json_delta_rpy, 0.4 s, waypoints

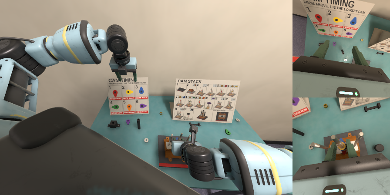R 379 1 106, 60 28 -75, 42 -91 0, 30. L 456 340 335, 31 15 -94, 42 -91 0, 70. Base. Camera 93 39 598, 68 35 -65, 46 -89 0

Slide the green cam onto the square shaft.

{"right": {"position": {"x": -14.8, "y": -13.5, "z": 12.2}, "rotation": {"roll": -0.5, "pitch": 0.9, "yaw": -0.1}, "grip": 0.32}, "left": {"position": {"x": -0.2, "y": 0.1, "z": 0.1}}, "base": {"forward": 0.2, "left": 0.0, "turn_left": 0.0}}
